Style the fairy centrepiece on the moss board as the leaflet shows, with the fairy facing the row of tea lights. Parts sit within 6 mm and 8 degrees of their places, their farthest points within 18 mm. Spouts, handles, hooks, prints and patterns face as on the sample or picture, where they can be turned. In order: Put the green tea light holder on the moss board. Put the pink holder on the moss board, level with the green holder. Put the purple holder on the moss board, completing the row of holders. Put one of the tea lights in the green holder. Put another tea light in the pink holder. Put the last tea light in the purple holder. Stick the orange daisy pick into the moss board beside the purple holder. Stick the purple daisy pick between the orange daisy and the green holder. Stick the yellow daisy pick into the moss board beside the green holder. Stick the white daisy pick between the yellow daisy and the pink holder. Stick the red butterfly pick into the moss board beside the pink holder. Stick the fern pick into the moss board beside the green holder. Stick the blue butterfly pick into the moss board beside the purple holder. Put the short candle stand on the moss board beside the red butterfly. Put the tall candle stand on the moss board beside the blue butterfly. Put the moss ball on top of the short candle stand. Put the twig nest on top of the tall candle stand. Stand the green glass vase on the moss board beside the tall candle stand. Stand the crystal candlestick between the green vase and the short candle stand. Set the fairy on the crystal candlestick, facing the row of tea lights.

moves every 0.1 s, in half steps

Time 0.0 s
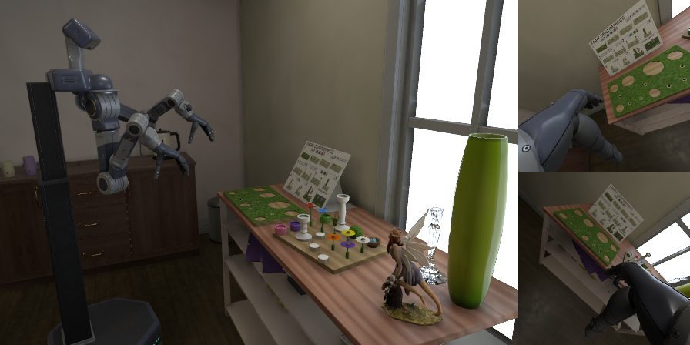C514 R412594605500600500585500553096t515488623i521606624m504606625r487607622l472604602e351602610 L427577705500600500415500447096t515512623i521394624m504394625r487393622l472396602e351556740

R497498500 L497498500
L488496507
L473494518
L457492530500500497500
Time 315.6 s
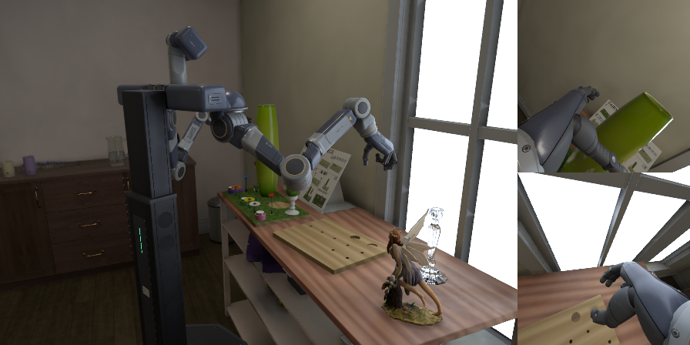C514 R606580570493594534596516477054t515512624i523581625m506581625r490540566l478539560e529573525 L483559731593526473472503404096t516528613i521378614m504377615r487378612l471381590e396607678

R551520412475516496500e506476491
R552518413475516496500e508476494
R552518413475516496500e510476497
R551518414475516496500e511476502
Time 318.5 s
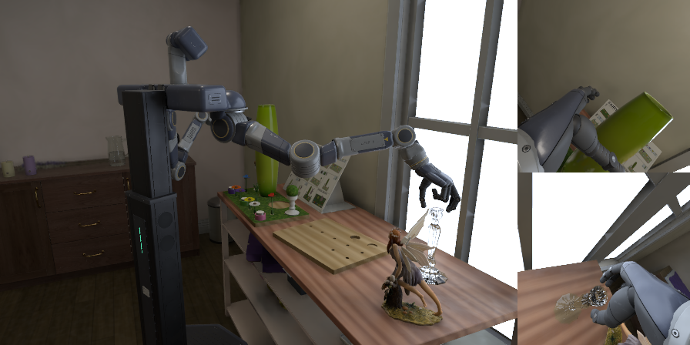C514 R636601521500600500588500452054t515512624i523581625m506581625r490540566l478539560e535564528 L483559731593526473472503404096t516528613i521378614m504377615r487378612l471381590e396607678

R496524501
R496520501
R497512500
hold
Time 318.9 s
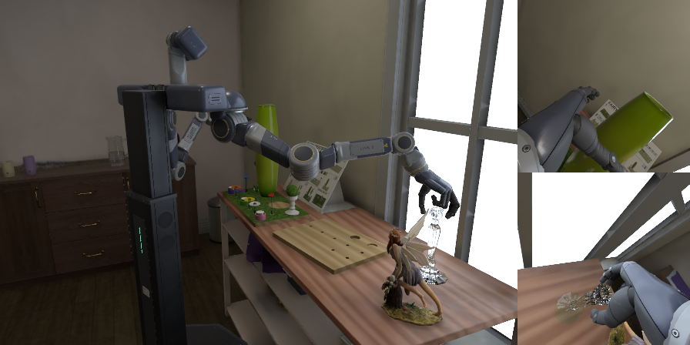C514 R636605521500600500588500452054t515512624i523581625m506581625r490540566l478539560e535566529 L483559731593526473472503404096t516528613i521378614m504377615r487378612l471381590e396607678

hold
hold
R497498500t500509500i500492500m500492500
Rt500513500i500488500m500488500e503492498
Ri500488500m500488500
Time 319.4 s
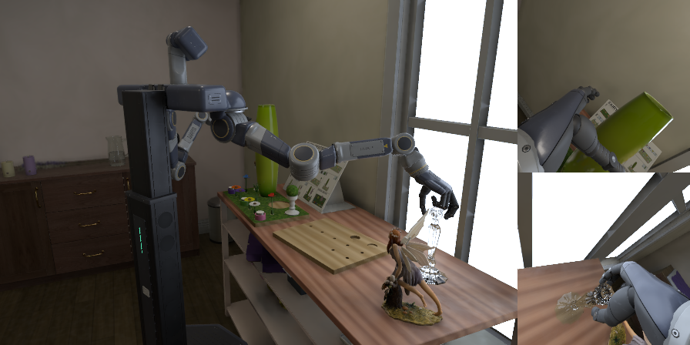C514 R636606521500600500588500452042t515519624i524575625m506575625r490540566l478539560e535566529 L483559731593526473472503404096t516528613i521378614m504377615r487378612l471381590e396607678

Rt500510500i500489500m500489500
Rt500497500i500499500m500499500
Rt500505499i500497499m500498499r500500499l501500499
Rt501515496i499495498m500496497r500500497l501500497
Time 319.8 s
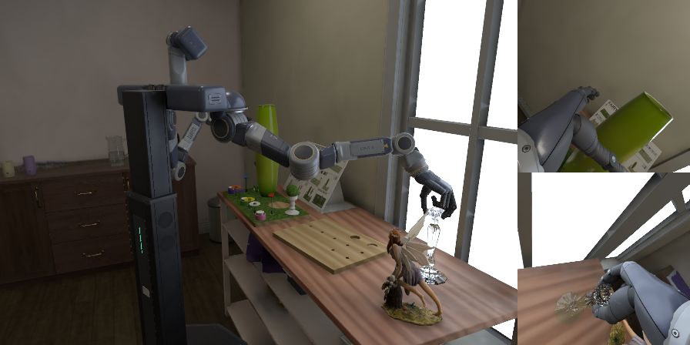C514 R636606521500600500588500452034t515521624i524569626m506569625r490540566l479539560e535565528 L483559731593526473472503404096t516528613i521378614m504377615r487378612l471381590e396607678

Rt502521495i499492498m500493497
R497494500i499492498r500500497
R496486501t502519495i499490497m500490497r500500497l501500497
R496478501
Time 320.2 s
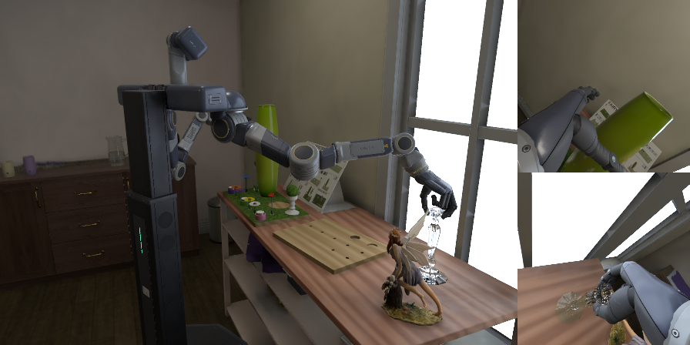C514 R636606521500600500588500452030t515524624i524569625m506569625r490540562l479539556e534565528 L483559731593526473472503404096t516528613i521378614m504377615r487378612l471381590e396607678

R497472500r500500497
R497470500i498490498r500501497l500500498
R497466502
R497472502r500501497l500500498
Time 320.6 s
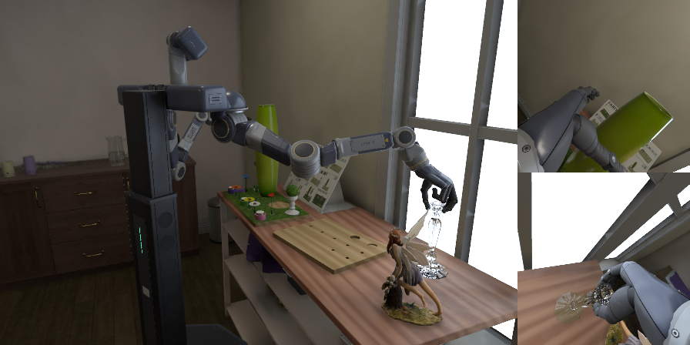C514 R636600521500600500588500452030t515524624i524569625m507569625r490541559l479539554e535563528 L483559731593526473472504404096t516528613i521378614m504377615r487378612l471381590e396607678

hold
hold
Rr500501499l500501499
hold
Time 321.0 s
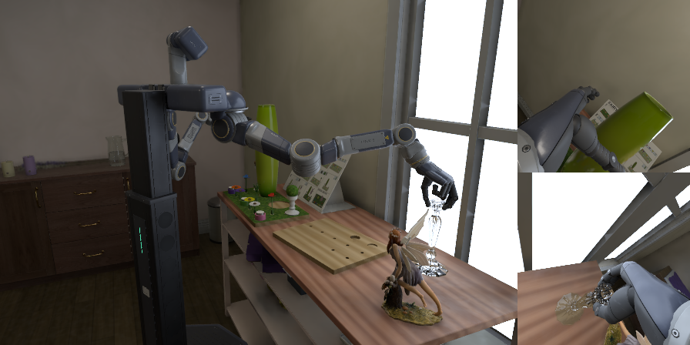C514 R636599521500600500588500452030t515524624i524569625m507569625r490541557l479540552e535562528 L483559731593526473472503404096t516528613i521378614m504377615r487378612l471381590e396607678

hold
R496486501t502519495r499501499l500501499
R494476502
R488470511
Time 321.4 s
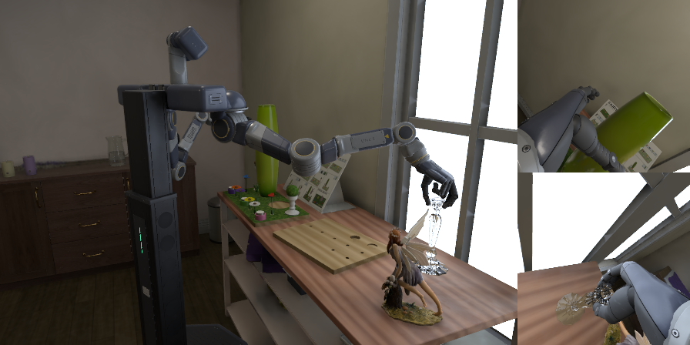C514 R636597521500600500588500452030t515524624i524569625m507569625r490542556l478541551e535562528 L483559731593526473472503404096t516528613i521378614m504377615r487378612l471381590e396607678

R481470522500498500500
R472472536500496500500
R463474548500494500500
R456476558500490500500e484514485
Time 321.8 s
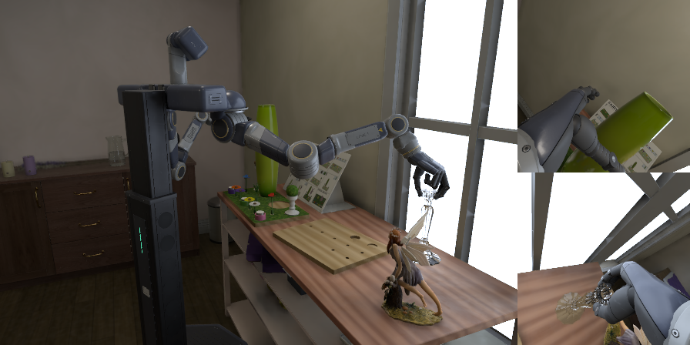C514 R631592528501600500589499455030t515524624i524569625m507569625r490542556l478541551e533564525 L483559731593526473472503404096t516528613i521378614m504377615r487378612l471381590e396607678

R450474567501486502500e482514486
R447476570501482502500e484514489
R447476570501478502500e487514492
R447476570501474502500e490510493
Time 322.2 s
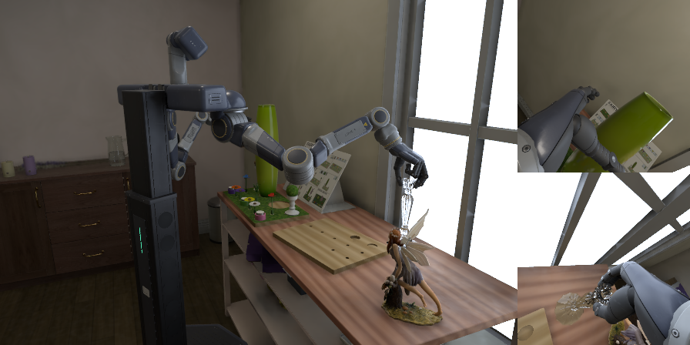C514 R621587543500600500594500467030t515524624i524569625m507569625r490542556l478541551e529567522 L483559731593526473472503404096t516528613i521378614m504377615r487378612l471381590e396607678

R448476571500472500500
R448476571500470500500
R448476571501470502500
R448476571501472502500e501502502
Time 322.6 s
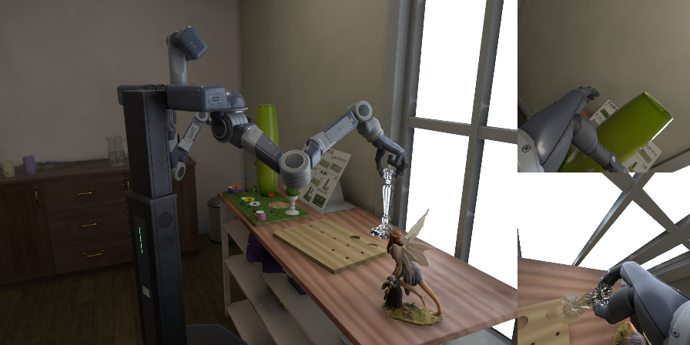C514 R610583559500600500599500488030t515524624i524569625m507569625r490542556l478541551e527570522 L483559731593526473472503404096t516528613i521378614m504377615r487378612l471381590e396607678

R448476571501472502500e504496502
R447476570501470502500e506496505
R448476571500470500500
R449476568500472500500
